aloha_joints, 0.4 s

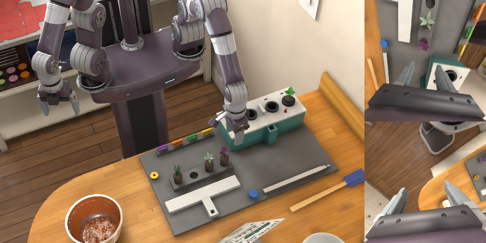R joints 50 -19 15 139 0 44 -25, 183 -334 261, 0 -1 -100, 42 91 0, 94. L joints -1 25 19 99 -2 38 92, 452 188 161, 0 2 -100, -100 0 0, 53. Torso joints 830. Base. Camera 1378 -324 1519, -60 21 -77, 38 92 -5
[-0.012, 0.428, 0.331, 1.729, -0.028, 0.657, 1.607, 0.56, 0.871, -0.325, 0.264, 2.430, -0.002, 0.768, -0.437, 1.00, 0.830, 0.000, 0.000, 0.000]

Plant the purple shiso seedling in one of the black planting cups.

[-0.114, 0.516, 0.345, 1.663, -0.014, 0.615, 1.698, 0.56, 0.872, -0.325, 0.264, 2.430, -0.001, 0.768, -0.439, 1.00, 0.830, 0.000, 0.000, 0.000]
